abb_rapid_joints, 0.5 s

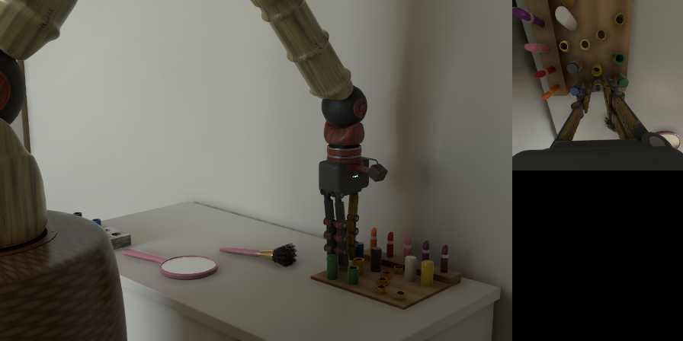R joints 3 38 31 70 -1 39 -93, 699 -42 43, 1 -1 -100, -100 -1 -1, 25. Torso joints 248. Base. Camera -308 -874 477, 67 71 -21, 73 -69 -1
MoveAbsJ [3.5,38.5,31.0,70.3,-0.8,39.3,-93.2], vmax, fine, tool0;
g_MoveTo 24.9;
Set_torso [247.9];
Set_base [0.0,0.0,0.0];

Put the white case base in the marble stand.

MoveAbsJ [3.5,38.4,31.0,70.4,-0.8,39.2,-93.2], vmax, fine, tool0;
g_MoveTo 7.9;
Set_base [-0.1,0.1,0.0];
